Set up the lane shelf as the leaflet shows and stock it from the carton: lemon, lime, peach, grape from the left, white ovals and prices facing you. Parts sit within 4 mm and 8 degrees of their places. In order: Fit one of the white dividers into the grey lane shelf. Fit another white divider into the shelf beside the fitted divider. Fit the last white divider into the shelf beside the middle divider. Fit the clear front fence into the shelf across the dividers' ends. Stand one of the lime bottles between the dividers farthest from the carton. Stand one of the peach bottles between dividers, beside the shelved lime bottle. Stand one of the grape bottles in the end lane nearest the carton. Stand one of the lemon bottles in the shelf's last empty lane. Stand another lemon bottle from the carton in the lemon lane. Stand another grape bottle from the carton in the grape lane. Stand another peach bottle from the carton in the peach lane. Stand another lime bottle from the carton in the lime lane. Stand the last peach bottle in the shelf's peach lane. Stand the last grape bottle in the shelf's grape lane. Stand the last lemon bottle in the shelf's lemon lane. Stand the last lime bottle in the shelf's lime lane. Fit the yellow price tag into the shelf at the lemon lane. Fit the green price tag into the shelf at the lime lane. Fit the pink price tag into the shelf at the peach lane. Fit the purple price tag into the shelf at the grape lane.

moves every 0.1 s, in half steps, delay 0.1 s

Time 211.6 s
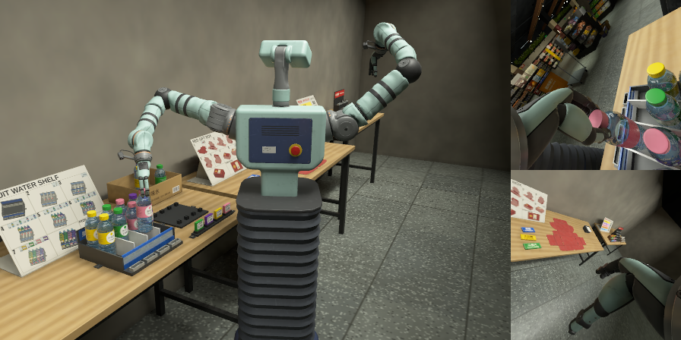C518 R633543726500600500506500600081t513490603i518589604m503590605e642533639 L399640603500600499463501593021t513481605i518446605m503448606e405565691

hold
hold
L498536501497500499500
L496574502
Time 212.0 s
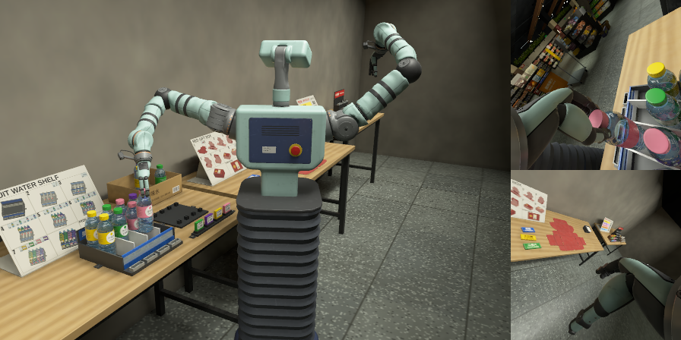C518 R634543726500600500506500600081t513490603i518589604m503590605e642533639 L399644603501600498464502593021t513481605i518446605m503449606e404567690

L498566501497500499500
L500540500
L502522499
L502510499
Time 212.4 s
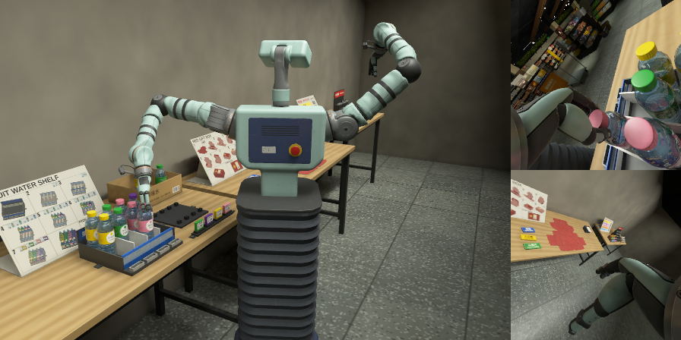C518 R633543726500600500506500600081t513490603i518589604m503590605e642533639 L399656603501600497463503593021t513481605i518446605m503448606e402573687

hold
hold
hold
hold
hold
